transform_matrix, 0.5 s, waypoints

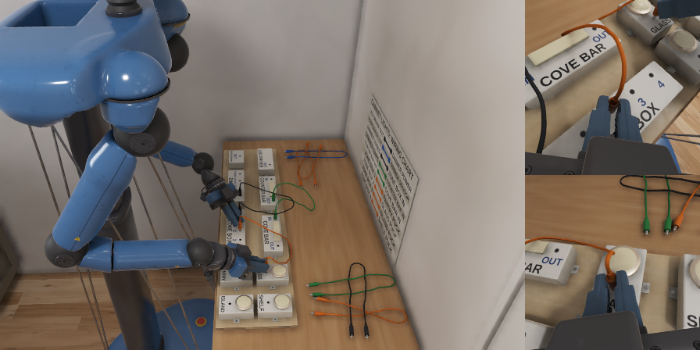R 335 -136 75, 77 28 -58, 35 -94 0, 10. L 262 58 76, 50 -58 -64, -76 -65 -1, 10. Base. Camera 292 -1008 1059, 4 80 -60, 100 -4 1
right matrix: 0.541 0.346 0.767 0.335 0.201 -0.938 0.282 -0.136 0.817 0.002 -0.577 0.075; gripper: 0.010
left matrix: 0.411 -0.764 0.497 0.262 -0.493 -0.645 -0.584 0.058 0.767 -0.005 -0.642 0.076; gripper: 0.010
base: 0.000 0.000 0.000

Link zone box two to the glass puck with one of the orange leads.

right matrix: 0.554 0.345 0.758 0.333 0.203 -0.939 0.279 -0.136 0.808 -0.001 -0.590 0.056; gripper: 0.000
left matrix: 0.416 -0.769 0.485 0.259 -0.508 -0.639 -0.578 0.059 0.754 -0.006 -0.657 0.056; gripper: 0.000
